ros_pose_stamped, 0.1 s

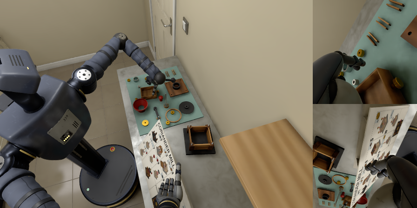R 623 8 375, -24 94 -24, 1 -25 -97, 96, tips 15 -12 123, 21 106 124, 4 106 125, -13 107 122, -28 104 102. L 237 560 76, -26 -17 -95, 56 -83 0, 96, tips 15 12 123, 24 -105 124, 6 -106 125, -10 -40 66, -21 -39 59. Base. Camera 660 -136 1019, -29 50 -82, 91 41 -7
right_pose: {position: {x: 0.6232, y: 0.0081, z: 0.3745}, orientation: {x: -0.783, y: -0.078, z: 0.095, w: 0.609}}
right_gripper: {position: 0.0960}
right_thumb: {thumb_x: 0.0150, thumb_y: -0.0120, thumb_z: 0.1231}
right_index: {index_x: 0.0211, index_y: 0.1057, index_z: 0.1242}
right_middle: {middle_x: 0.0039, middle_y: 0.1063, middle_z: 0.1253}
right_ring: {ring_x: -0.0125, ring_y: 0.1067, ring_z: 0.1216}
right_little: {little_x: -0.0282, little_y: 0.1044, little_z: 0.1022}
left_pose: {position: {x: 0.2367, y: 0.5600, z: 0.0760}, orientation: {x: 0.945, y: 0.287, z: -0.151, w: 0.045}}
left_gripper: {position: 0.0960}
left_thumb: {thumb_x: 0.0147, thumb_y: 0.0119, thumb_z: 0.1231}
left_index: {index_x: 0.0235, index_y: -0.1055, index_z: 0.1244}
left_middle: {middle_x: 0.0065, middle_y: -0.1061, middle_z: 0.1255}
left_ring: {ring_x: -0.0097, ring_y: -0.0401, ring_z: 0.0657}
left_little: {little_x: -0.0214, little_y: -0.0388, little_z: 0.0592}
base: {forward: 0.0000, left: 0.0000, turn_left: 0.000}

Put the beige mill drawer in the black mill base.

right_pose: {position: {x: 0.6233, y: 0.0081, z: 0.3745}, orientation: {x: -0.783, y: -0.078, z: 0.095, w: 0.609}}
right_thumb: {thumb_x: 0.0149, thumb_y: -0.0120, thumb_z: 0.1231}
right_ring: {ring_x: -0.0126, ring_y: 0.1067, ring_z: 0.1216}
left_pose: {position: {x: 0.2368, y: 0.5515, z: 0.0758}, orientation: {x: 0.950, y: 0.270, z: -0.152, w: 0.043}}
left_thumb: {thumb_x: 0.0147, thumb_y: 0.0119, thumb_z: 0.1232}
left_index: {index_x: 0.0235, index_y: -0.1055, index_z: 0.1246}
left_middle: {middle_x: 0.0064, middle_y: -0.1063, middle_z: 0.1254}
left_ring: {ring_x: -0.0098, ring_y: -0.0400, ring_z: 0.0657}
left_little: {little_x: -0.0211, little_y: -0.0387, little_z: 0.0590}
